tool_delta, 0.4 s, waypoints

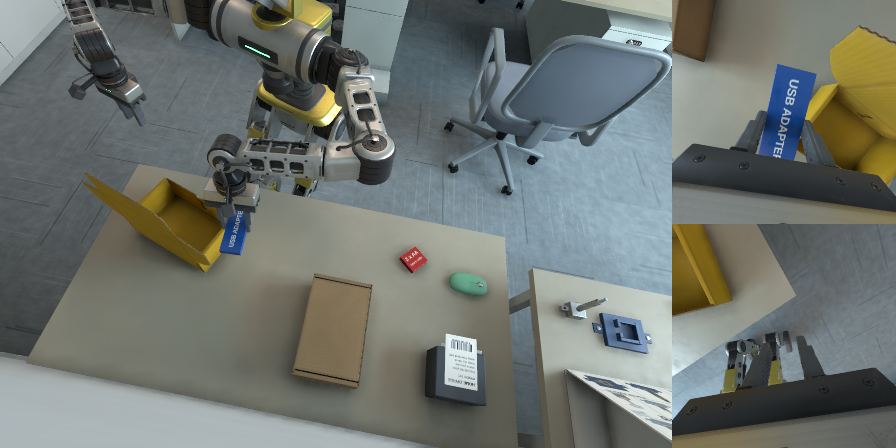R -475 732 689, 0 100 0, -87 0 49, 35. L -172 759 392, -2 97 -25, -99 0 10, 49. Base. Camera 916, 8 88 47, 100 -9 0

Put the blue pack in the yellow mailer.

R500500500 L473596496490501534496 B500500500
